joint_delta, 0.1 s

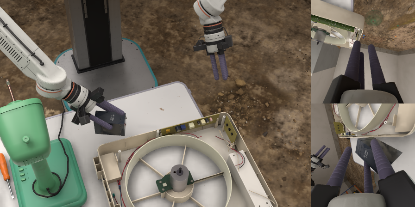R joints 124 41 31 97 7 -28 134, 696 -145 165, 32 67 -67, 64 -67 -37, 56. L joints 102 62 71 119 33 73 -104, 673 259 185, 64 2 -77, -36 89 -29, 24. Torso joints 647. Camera 1512 -353 1353, -55 24 -80, 36 93 3

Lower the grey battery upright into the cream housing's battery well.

R540466455538516661540489 L500501500501500500500500
